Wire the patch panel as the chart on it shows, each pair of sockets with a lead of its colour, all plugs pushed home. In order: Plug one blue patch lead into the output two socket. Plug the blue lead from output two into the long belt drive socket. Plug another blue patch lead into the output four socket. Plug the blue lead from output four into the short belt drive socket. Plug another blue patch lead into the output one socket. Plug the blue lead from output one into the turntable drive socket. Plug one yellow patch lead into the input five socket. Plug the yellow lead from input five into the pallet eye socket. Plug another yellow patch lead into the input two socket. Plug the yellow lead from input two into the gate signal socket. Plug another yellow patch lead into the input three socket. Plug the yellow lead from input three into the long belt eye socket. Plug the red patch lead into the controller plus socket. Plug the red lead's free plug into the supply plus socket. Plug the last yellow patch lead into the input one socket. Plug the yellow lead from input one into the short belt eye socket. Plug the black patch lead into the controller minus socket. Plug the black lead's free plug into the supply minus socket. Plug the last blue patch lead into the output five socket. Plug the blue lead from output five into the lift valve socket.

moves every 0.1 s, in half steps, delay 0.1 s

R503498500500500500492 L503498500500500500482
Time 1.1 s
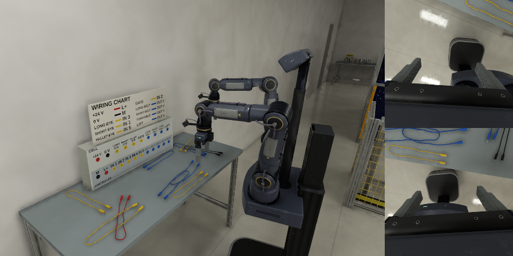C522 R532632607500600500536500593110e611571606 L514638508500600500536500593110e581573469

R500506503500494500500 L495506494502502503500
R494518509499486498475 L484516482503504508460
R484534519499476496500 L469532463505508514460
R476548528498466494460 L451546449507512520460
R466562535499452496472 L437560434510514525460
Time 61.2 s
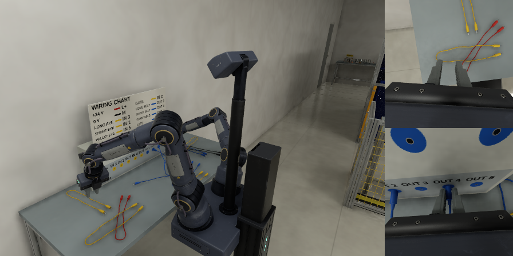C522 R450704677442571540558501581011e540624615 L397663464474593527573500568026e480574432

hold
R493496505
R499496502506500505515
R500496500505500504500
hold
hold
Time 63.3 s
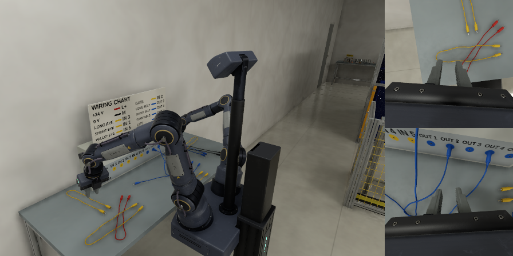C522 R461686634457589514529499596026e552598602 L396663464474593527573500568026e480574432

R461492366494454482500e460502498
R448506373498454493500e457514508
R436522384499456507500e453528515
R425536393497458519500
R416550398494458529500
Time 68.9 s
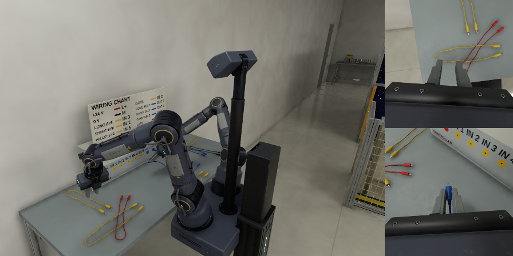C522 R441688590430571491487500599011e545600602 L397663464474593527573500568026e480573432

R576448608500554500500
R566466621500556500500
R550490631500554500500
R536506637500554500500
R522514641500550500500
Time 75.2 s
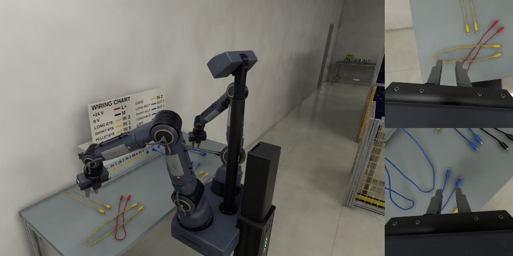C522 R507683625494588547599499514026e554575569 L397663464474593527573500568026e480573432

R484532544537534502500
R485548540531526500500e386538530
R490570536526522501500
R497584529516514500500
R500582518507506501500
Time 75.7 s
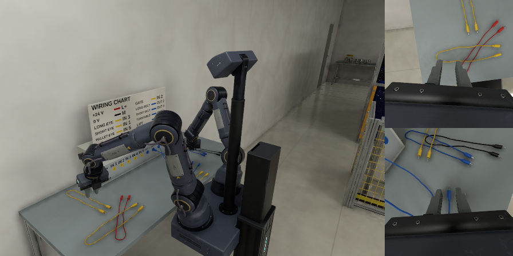C522 R503696635508572569599500489026e525585577 L396663464474593527573500568026e480573432

R504566511
R505548507
R502528504
R502516501
R502508501
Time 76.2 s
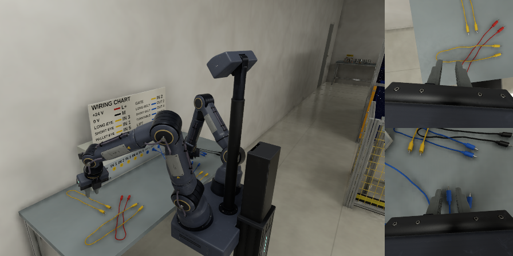C522 R503710638509571570599500487026e517594583 L397663464474593527573500568026e480573432

R503502500
hold
hold
R502512501
R500524506
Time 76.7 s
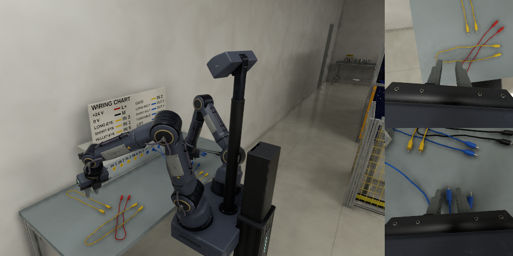C522 R503711638509571570599500487026e516594583 L396663464474593527573500568026e480573432

R502538507500502500500
R500542506
R502536504
R502526501
R503512500
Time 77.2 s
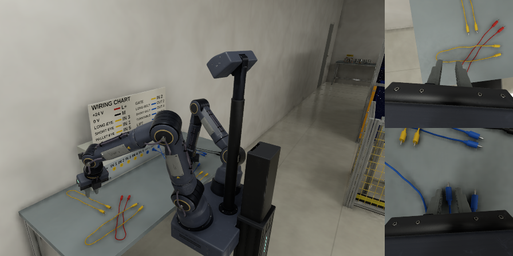C522 R503721639510571570599500487026e511603588 L396663464474593527573500568026e480573432

hold
R501498498
R501498498500500500474
hold
hold
hold
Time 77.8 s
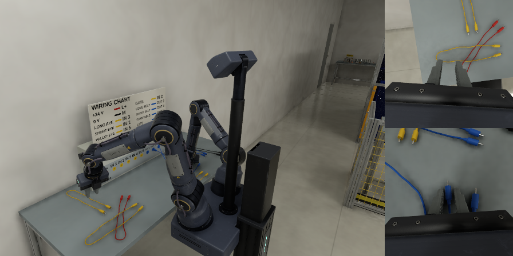C522 R503721639510571570599500487012e511603589 L396663464474593527573500568026e480573432

hold
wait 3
R500480500e503484487
R498458499500498500500e514466478
R489430491500492500500e534444466
R479414482500482500500e549432457
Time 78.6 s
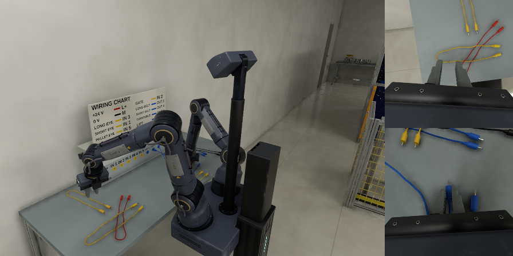C522 R503716639509571570599500488011e514597585 L396663464474593527573500568026e480573432

R456400468500466500500
R438398456500454500500
R424404447500444500500
R417416441500438500500
R416444438500436500500
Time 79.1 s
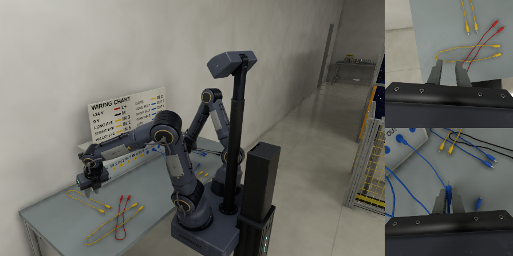C522 R490693630487571569598500519011e529582574 L396663464474593527573500568026e480573432

R415474436500436500500
R417506441499438502500
R414528446499440502500
R408542467499448502500
R399544493499460502500e458554569
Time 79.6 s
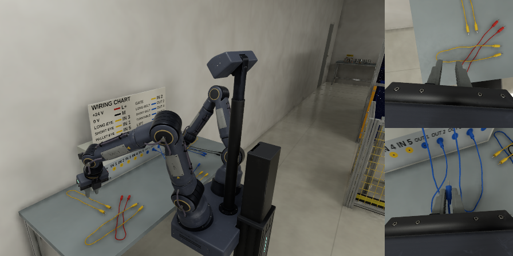C522 R468689615452571552573499568011e535580574 L396663464474593527573500568026e480573432

R396540528499476502500
R398534553
R410528560
R424524554502500501500
R448516540502500501500
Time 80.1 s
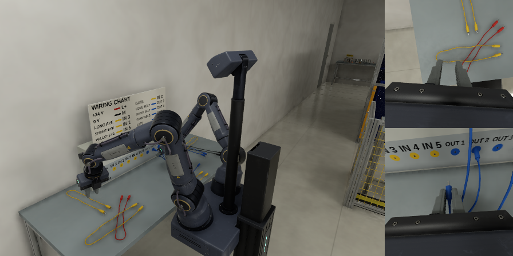C522 R440699623443571541558500581011e518595586 L396663464474593527573500568026e480573432

R466510529
R482504519e477514494
R489504509
hold
hold
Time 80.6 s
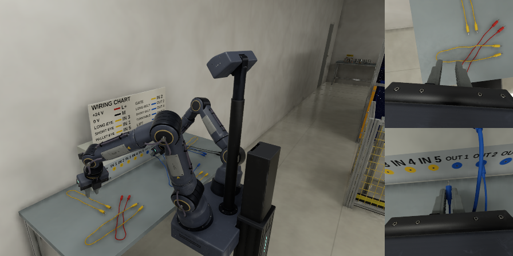C522 R433702628442571541558500581011e512599585 L396663464474593527573500568026e480574432

hold
R503504515
R500508531
R498510540
R492508538
R487504531
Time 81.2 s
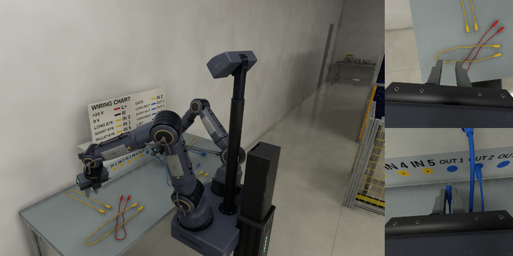C522 R432703634443571541558500581011e512603588 L396663464474593527573500568026e480574432

R482502521
R484498513
R488498508
R491498508
R491498508
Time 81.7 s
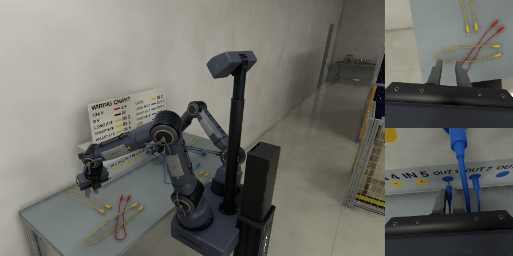C522 R428704639443571541558500581011e508605587 L396663464474593527573500568026e480573432

R489498509
R488498511502500501500
R486498514502500504500
R486496514502500504500
R484496516
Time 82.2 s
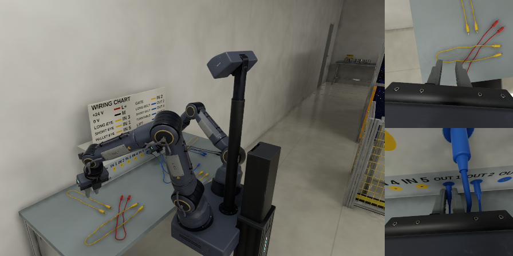C522 R426704641442570541558500581011e506607587 L397663464474593527573500568026e480573432

R483496517505502504500
R487496513
hold
hold
R494498508
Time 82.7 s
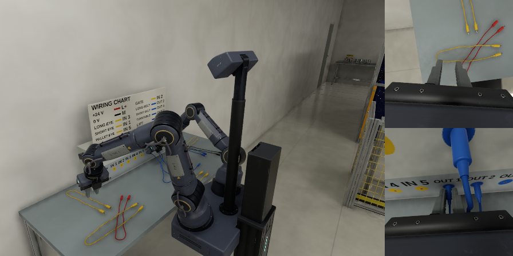C522 R425704641442570541558500582011e505608586 L397663464474593527573500568026e480574432

R499498504503500505515
hold
R499498504
hold
hold
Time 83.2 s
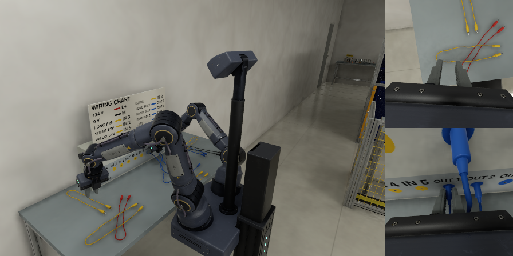C522 R425704641441569542558500582015e507608589 L396663464474593527573500568026e480574432

hold
R505494497
R514484493
R525472482
R547462469e537452490
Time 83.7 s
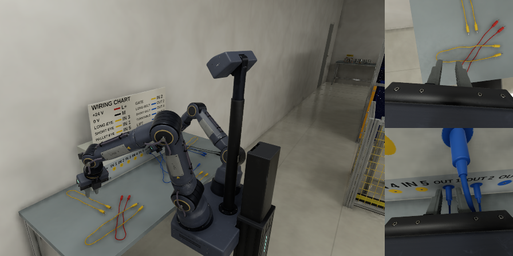C522 R426702641440568542558500582026e510605589 L396663464474593527573500568026e480573432

R568460453e556442489
R588458438e577438492
R600460430498502499500e590438489
R610462431498510499500e585438477
R610472438500520500500e565446466
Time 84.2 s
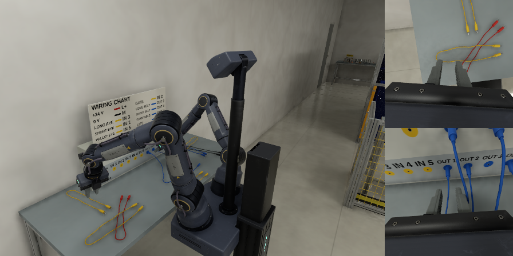C522 R446692627441568543559500581026e529589586 L397663464474593527573500568026e480573432

R607486454500534500500
R597500472498546499500
R592510483498556499500
R594514488500562497500
R598518489500566497500
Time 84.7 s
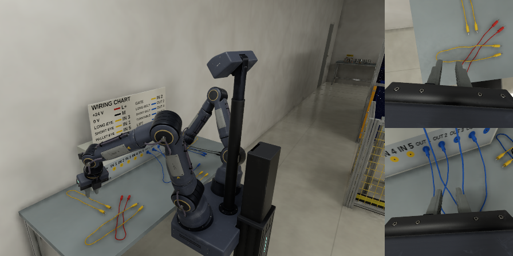C522 R471690618460568561584501555026e534582578 L396663464474593527573500568026e480573432

R597520490498566499500
R596520492498566499500e469504490
R598522496498566499500e470508493
R591524503498564499500
R586528512498562499500
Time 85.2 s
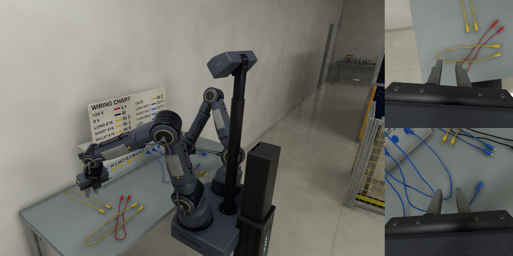C522 R496695616499569572600500501026e528584577 L396663464474593527573500568026e480574432

R572528526498552499500
R560532540497544500500
R547540550497534500500
R540546552499526502500
R528540542500516500500
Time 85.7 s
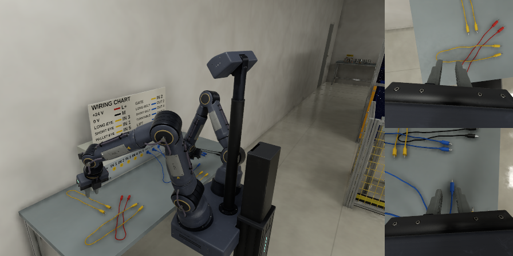C522 R511704625528571565592500461026e523591584 L396663464474593527573500568026e480574432

R519530527500508500500
R511520515
R505512507
hold
hold
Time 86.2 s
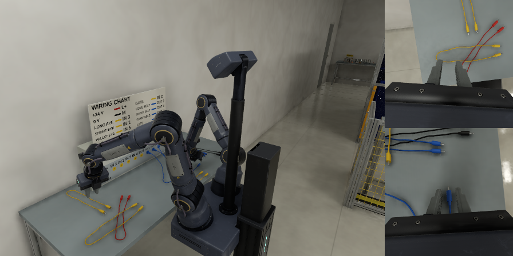C522 R515711631531571563590500456026e521595588 L396663464474593527573500568026e480574432

hold
R502510501500502500500
R503524505
R503538505
R505544504
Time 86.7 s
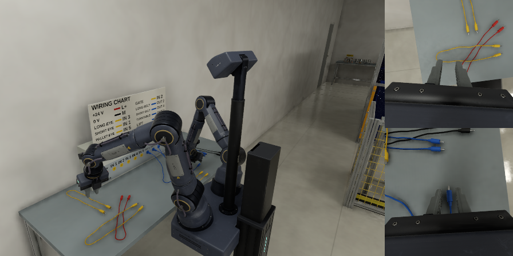C522 R515715632532571563589500455026e518599590 L396663464474593527573500568026e480574432

R503536503
R503526500
R501512498
hold
hold
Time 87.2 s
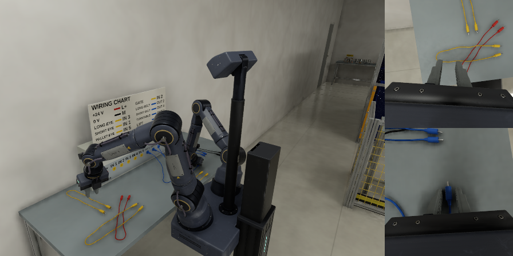C522 R515721632532571563589500455026e515604592 L396663464474593527573500568026e480574432

R501498498500500500474
hold
hold
hold
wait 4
R502480501
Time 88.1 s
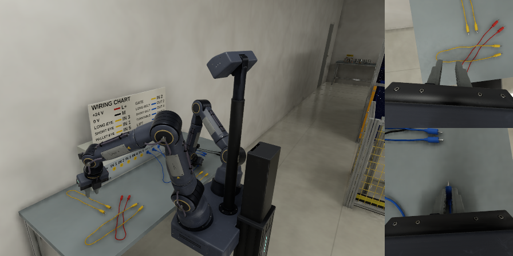C522 R515721632532571563589500455011e515604592 L396663464474593527573500568026e480574432

R499458502
R488434508500492500500
R473420517500482500500
R456418528502468501500
R444430536502458501500
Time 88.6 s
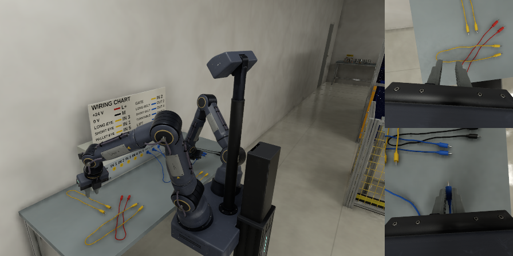C522 R509705635524571567594500467011e525591586 L397663464474593527573500568026e480574432

R437444541500450500500
R431454541500442500500
R430460540500436500500
R434466538500436500500
R436470535499436502500
